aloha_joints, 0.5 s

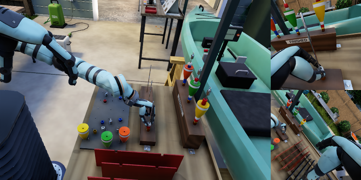R joints 146 91 -99 123 -108 96 -149, 408 -229 446, 0 0 -100, 100 0 0, 81, tips 13 -10 103, 18 89 104, 3 90 105. L joints 65 10 -42 57 36 -64 100, 675 -29 72, 17 -47 -87, -94 -34 0, 4, tips 15 -26 105, 14 -47 106, 5 -38 52. Torso joints 240. Base. Camera 515 -477 616, 15 76 -63, 99 -14 7
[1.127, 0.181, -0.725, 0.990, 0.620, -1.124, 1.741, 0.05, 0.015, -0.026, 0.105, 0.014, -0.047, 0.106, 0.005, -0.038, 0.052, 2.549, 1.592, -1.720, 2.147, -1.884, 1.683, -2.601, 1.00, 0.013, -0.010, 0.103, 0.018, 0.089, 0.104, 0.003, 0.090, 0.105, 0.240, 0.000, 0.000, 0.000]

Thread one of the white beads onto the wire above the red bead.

[1.128, 0.177, -0.728, 0.974, 0.613, -1.109, 1.736, 0.00, 0.016, -0.037, 0.101, 0.016, -0.036, 0.102, 0.005, -0.038, 0.052, 2.549, 1.592, -1.720, 2.147, -1.884, 1.682, -2.601, 1.00, 0.013, -0.010, 0.103, 0.018, 0.089, 0.104, 0.003, 0.090, 0.105, 0.240, 0.000, 0.000, 0.000]
